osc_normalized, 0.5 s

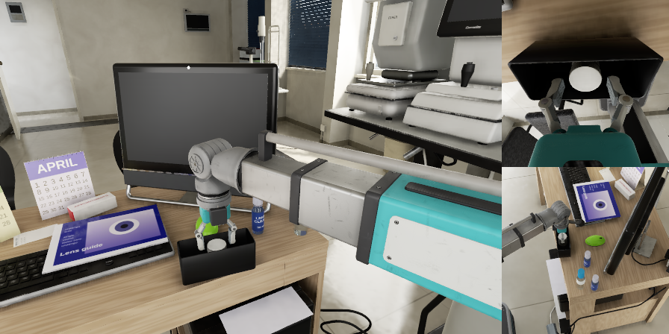R 644 260 71, 0 1 -100, -11 -99 -1, 55. Camera 134 418 465, 84 -40 -38, -43 -90 -1

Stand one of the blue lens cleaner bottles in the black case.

[0.000, 0.000, 0.313, 0.000, 0.000, 0.000, -0.56]
